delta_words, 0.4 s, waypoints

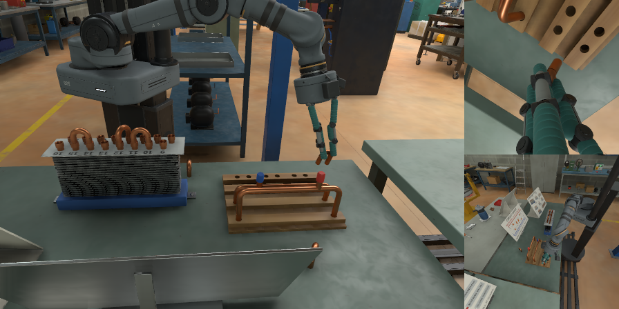R 256 374 687, 26 93 -25, -94 30 16, 17. Base. Camera 483, 2 49 87, 100 -3 0

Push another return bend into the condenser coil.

R left 120 up 103 near 19 tipaway 1 ccw 11 tipright 3 close 4 B500500500
